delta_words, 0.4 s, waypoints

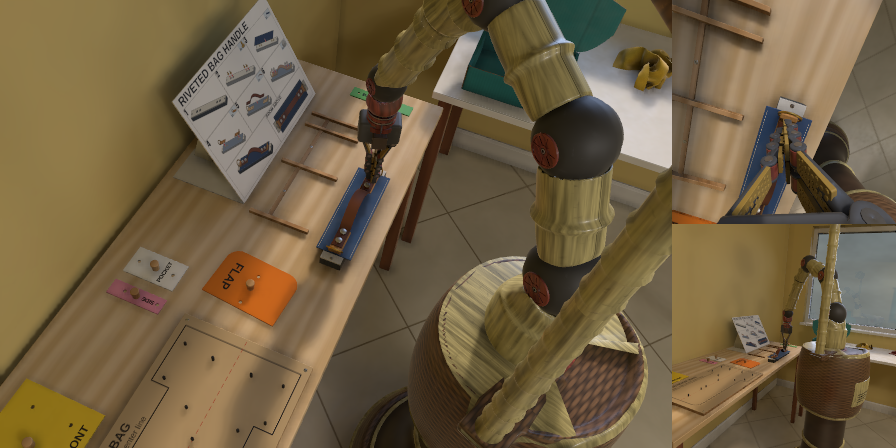R 159 1110 957, 0 100 0, 100 0 -3, 0. Base. Camera 1172, 5 81 58, 100 -7 0

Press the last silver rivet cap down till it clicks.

R left 3 up 57 near 11 tipaway 5 tipleft 3 open 40 B500500500
